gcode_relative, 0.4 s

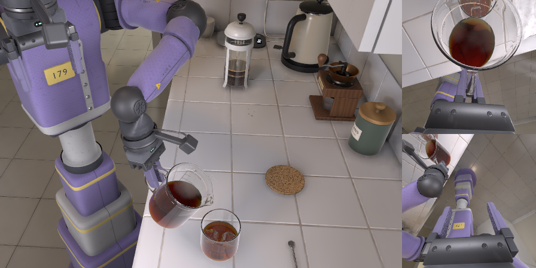R 325 -113 411, 0 0 -100, 0 -100 0, 68. L 385 9 143, 22 9 -97, 36 -93 0, 8. Camera 805 -255 683, -56 51 -65, 67 74 1

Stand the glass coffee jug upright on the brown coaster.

T2 G91 G1 X-13.9 Y-2.9 Z-17.5 A5.3 B-13.3 C-0.6 S0.0
